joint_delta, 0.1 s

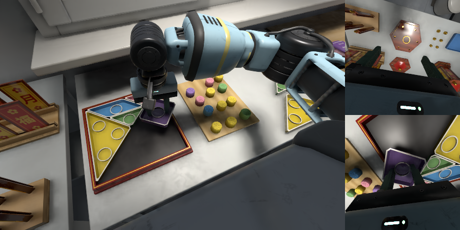R joints 114 28 -81 104 83 -97 86, 493 -98 72, 0 -1 -100, 19 98 -1, 42. L joints 35 113 12 89 114 -102 4, 405 561 307, 0 0 -100, 0 100 0, 110. Torso joints 304. Base. Head -23 55. Camera 212 -28 454, 53 -22 -82, -39 -92 0

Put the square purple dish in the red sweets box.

R484466493480479512542492 L501500500500500500500500 B500500500 E500500
